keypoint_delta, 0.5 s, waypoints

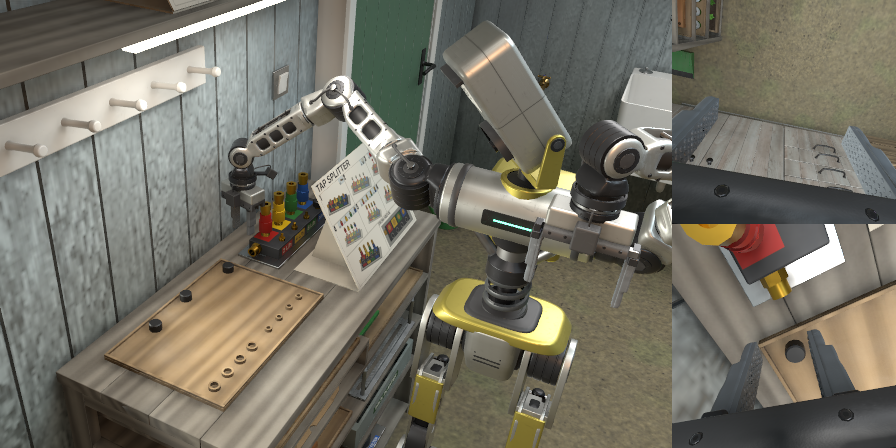R -187 920 1519, 0 100 0, 78 0 -63, 41. L 367 546 788, 0 100 0, 90 0 -44, 110. Base. Camera 1857, 3 51 86, 100 -6 0

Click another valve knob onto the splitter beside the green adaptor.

R464557453494500491506500509 L500500500 B500500500
